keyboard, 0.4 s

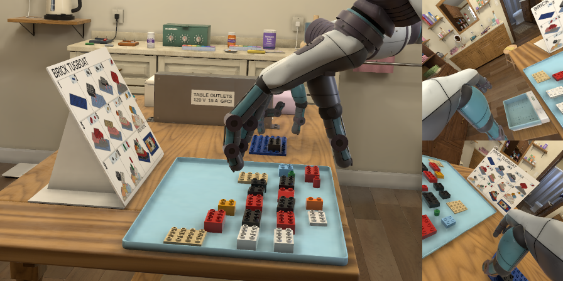R 180 356 1706, -2 100 0, -97 -2 -25, 45, tips 21 13 153, 21 103 155, 9 54 92. L 111 223 895, 0 100 0, 100 0 7, 119, tips 22 14 152, 30 -130 154, 6 -130 154. Base. Camera 438, 1 23 97, 100 -4 0

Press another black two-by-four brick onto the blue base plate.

R> a1 r4 s98 q23
